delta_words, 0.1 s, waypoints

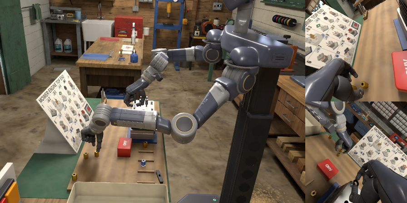R -58 533 1118, 0 100 -5, -96 -1 -28, 6, tips 18 32 107, 18 61 108, 7 45 63, -10 42 56, -22 42 51. L -212 657 961, 0 100 0, 57 0 -82, 18, tips 15 -23 124, 15 -70 125, 6 -44 74, -10 -40 66, -21 -39 60. Base. Camera 722, 2 41 91, 100 -6 0

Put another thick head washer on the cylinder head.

R down 8 tipaway 0 close 6t500505497i501493496m500499500r500499501l501500500 L right 0 tipaway 0 open 1t500500500i500500500m500500500r500500500l500500500 B501500500
